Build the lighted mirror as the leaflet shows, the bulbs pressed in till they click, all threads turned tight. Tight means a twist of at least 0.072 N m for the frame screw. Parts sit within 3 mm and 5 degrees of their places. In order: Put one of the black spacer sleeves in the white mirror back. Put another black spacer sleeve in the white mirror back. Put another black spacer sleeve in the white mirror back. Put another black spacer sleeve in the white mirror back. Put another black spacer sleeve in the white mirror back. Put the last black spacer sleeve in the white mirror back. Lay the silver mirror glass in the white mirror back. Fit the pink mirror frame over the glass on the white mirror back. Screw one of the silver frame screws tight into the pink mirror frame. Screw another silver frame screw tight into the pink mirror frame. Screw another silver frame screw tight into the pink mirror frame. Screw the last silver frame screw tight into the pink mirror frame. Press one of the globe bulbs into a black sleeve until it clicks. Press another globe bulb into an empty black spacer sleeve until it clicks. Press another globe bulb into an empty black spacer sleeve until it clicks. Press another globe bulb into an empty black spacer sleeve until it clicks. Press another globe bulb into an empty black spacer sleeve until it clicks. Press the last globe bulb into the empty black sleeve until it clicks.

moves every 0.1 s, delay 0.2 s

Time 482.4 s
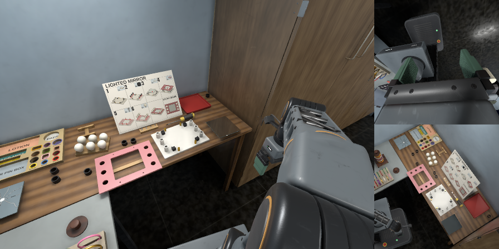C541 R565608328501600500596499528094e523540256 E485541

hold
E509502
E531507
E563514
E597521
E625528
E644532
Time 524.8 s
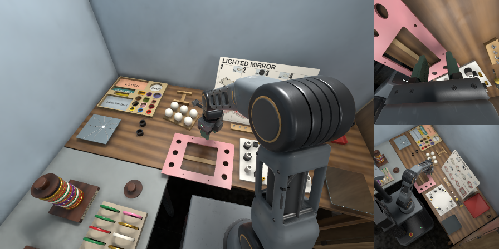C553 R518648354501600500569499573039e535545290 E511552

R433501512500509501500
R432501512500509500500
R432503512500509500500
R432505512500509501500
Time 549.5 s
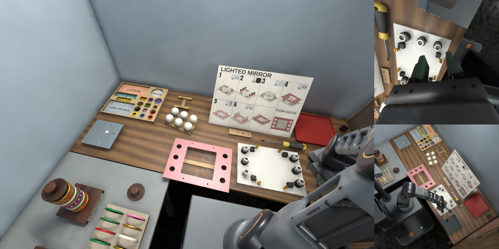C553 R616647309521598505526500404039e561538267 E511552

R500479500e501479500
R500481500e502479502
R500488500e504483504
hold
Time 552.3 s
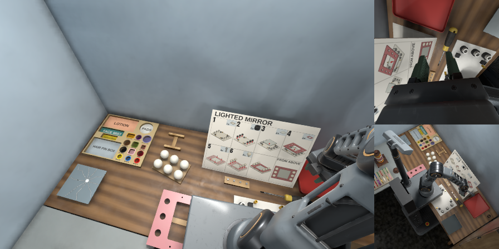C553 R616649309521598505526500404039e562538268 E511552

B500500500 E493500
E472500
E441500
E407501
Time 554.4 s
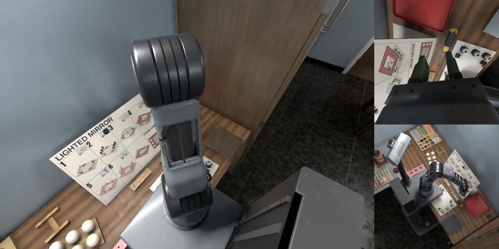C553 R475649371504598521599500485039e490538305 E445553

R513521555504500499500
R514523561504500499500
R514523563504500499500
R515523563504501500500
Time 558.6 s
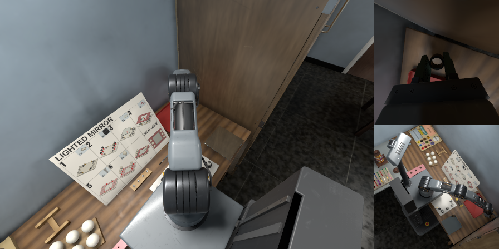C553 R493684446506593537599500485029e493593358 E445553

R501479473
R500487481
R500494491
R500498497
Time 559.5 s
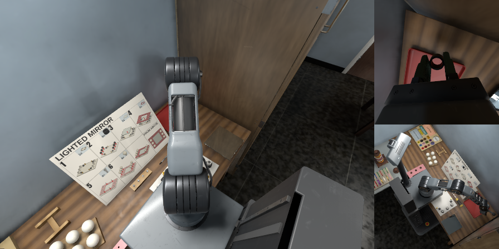C553 R494673434506593537599500485029e494573350 E445553

B470500500
B460500500
B451500500
B444500500
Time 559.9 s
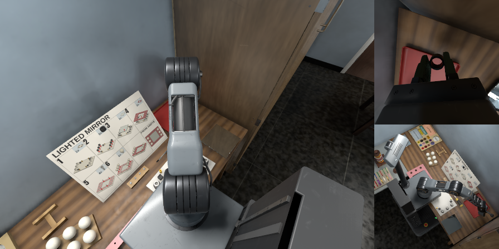C553 R494673434506593537599500485029e494573350 E445553

B439500500
B433500500
B430500500
B429500500
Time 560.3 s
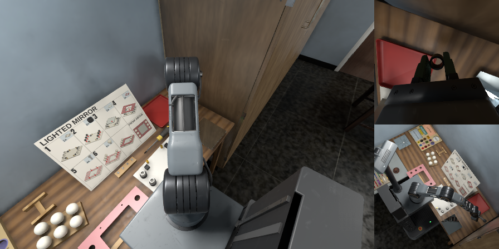C553 R494673434506593537599500485029e494573349 E445553

B429500501
B430500501
B434500500
B439500500
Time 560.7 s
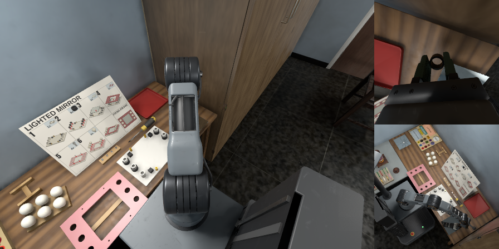C553 R494673434506593537599500485029e494573350 E445553

B446500500
B454500500
B462500500
B472500500
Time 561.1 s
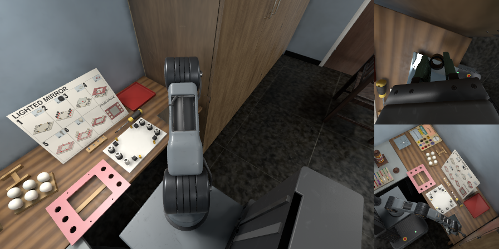C553 R494673434506593537599500485029e493573350 E445553

B482500500
hold
hold
hold
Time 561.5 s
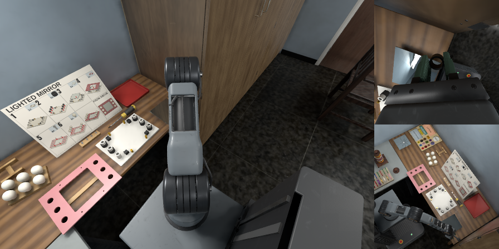C553 R493672434506593537599500485029e493573350 E445553

R494500494500501500500 B499500500
R488500485500502500500
R478500475500504500500
R470500467500506500500
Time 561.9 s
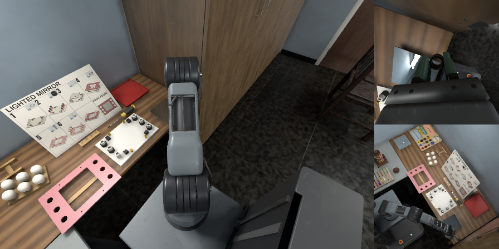C553 R493673433506593537599500484029e493572349 E445553

R462500460500507500500
R459500455500508500500
R457501452499508500500
R457502452499508500500
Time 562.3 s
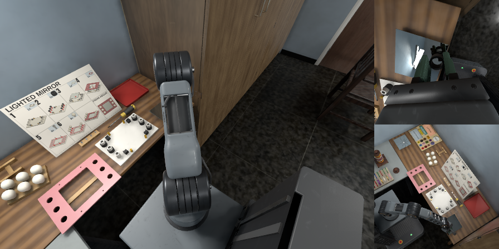C553 R481673420509593537597500477029e487566344 E445553

R458501453499508500500
R458501453500509500500
R458501453500509500500
R457501453500509500500
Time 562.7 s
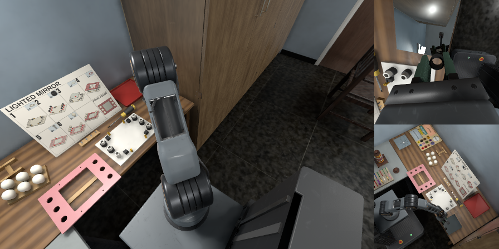C553 R464673400513593535594500466029e476559335 E445553

R458501453499508500500
R458501454499508500500
R457502453499508500500
R457502453500509500500
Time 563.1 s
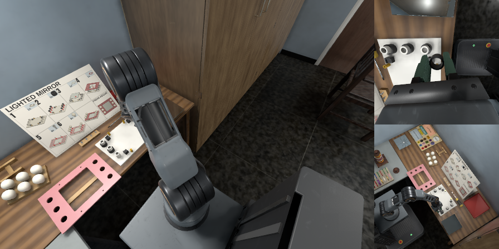C553 R446673380517593534589500455029e465557326 E445553

R457501453500509500500
R458501455499508500500
R461502458499507500500
R465503463499507500500
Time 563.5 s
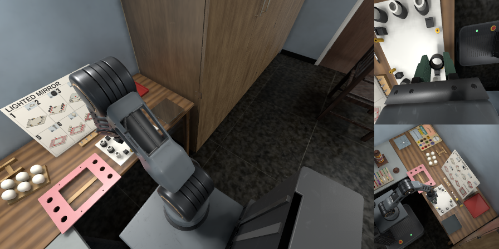C553 R428674361521592532584500445029e454557316 E445553

R477509475500505501500
R488514488
R497511497499501500500
hold
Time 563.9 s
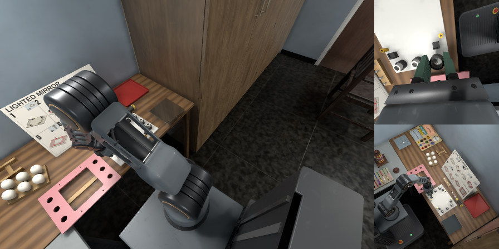C553 R415676346523593530578500438029e446560309 E445553

R500500500
R500500500
R499501501
R496502504
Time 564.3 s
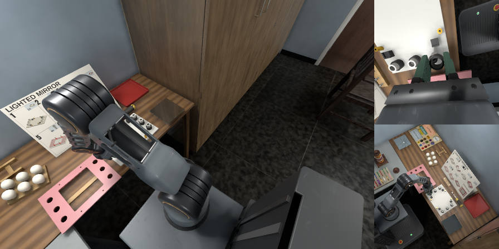C553 R414678345524593529578500437029e444562309 E445553

R493503506
R494502505
hold
hold
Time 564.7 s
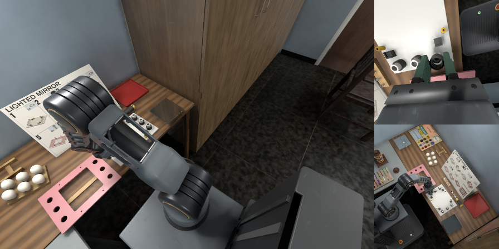C553 R412679346524593529578500437029e443563309 E445553

hold
R500501500
R501502500
R501503500
R500503500
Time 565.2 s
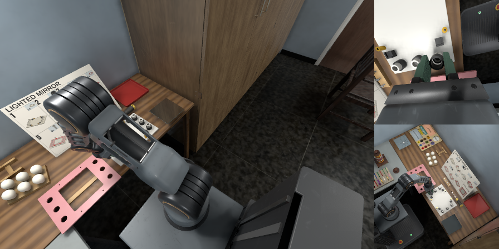C553 R412680346524593529578500437029e443564310 E445553

R500503500
R500504500
R500506500
R500506500
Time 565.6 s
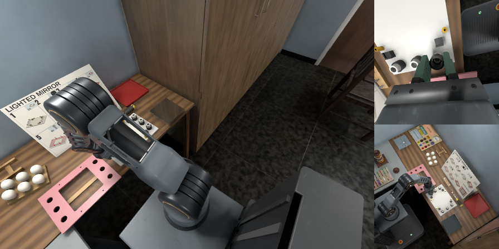C553 R412681346524593529578500437029e442565310 E445553

R500506500
R500505500
R500505500
R500505500
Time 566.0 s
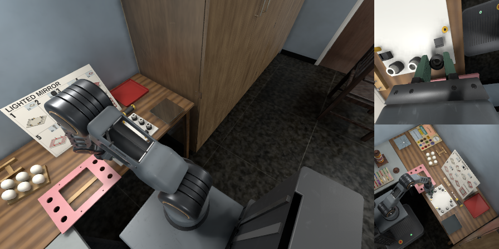C553 R412683346524593529578500437029e441566311 E445553

R500506500
R500506500
R500505500
R500505500
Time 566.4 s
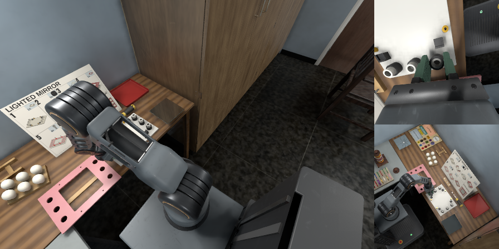C553 R412686346524593529578499437029e440568311 E445553

R500505500
R500506500
R500504500
R500502500
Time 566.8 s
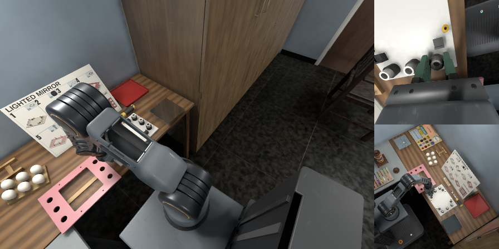C553 R412688346524593529578500437029e439569311 E445553

hold
hold
R500500500500500500510
R500500500500500500509
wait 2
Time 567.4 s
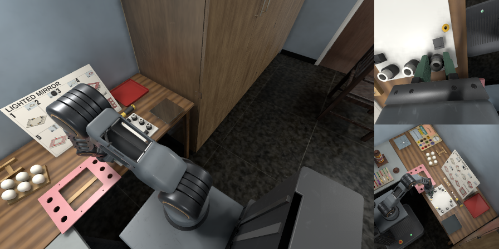C553 R412689346524593529578500437029e439570312 E445553

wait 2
R500495500
R500487500
R501479501500500501540
R502473502499501502540
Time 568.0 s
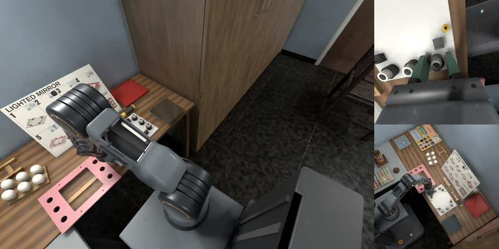C553 R412688346524593529578500437038e439570312 E445553

R504473506496505506540
R507477512490511512540
R511482518487516519540
R512484522488520524532
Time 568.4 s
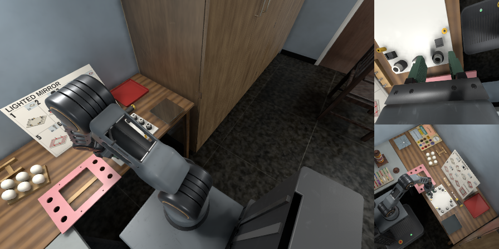C553 R412678347521594526576501435053e445562311 E445553

R513484525492521526500
R513485526497520526500
R514486529502521523500
R518488534510524518500
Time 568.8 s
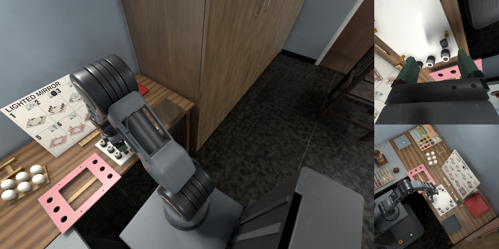C553 R417671356494599508555510417089e459554317 E445553

R521490539515526513500
R520494533514522508500
R513497521509514504500
R506500508504506501500
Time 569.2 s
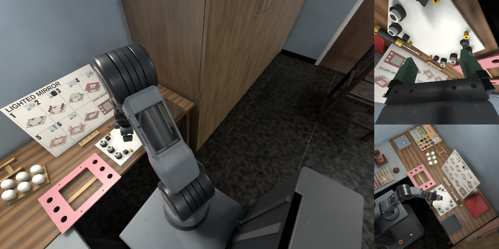C553 R425666370471592525520531407094e468550319 E445553

hold
R500501500
hold
hold
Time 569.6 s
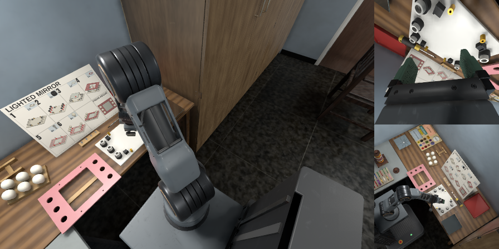C553 R428665375472589536507539408094e470550320 E445553

hold
R505501508502504500500
R511502518505509500500
R519503529509516499500
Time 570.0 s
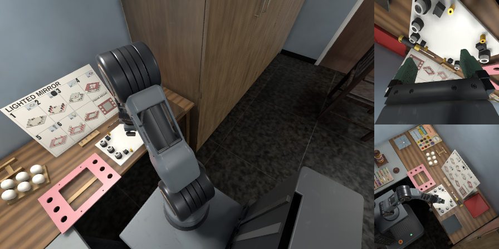C553 R428665376472589536507539408094e469550320 E445553

R525503536513521496500
R531504541515527491500
R534504544516530487500
R535504544513533485500
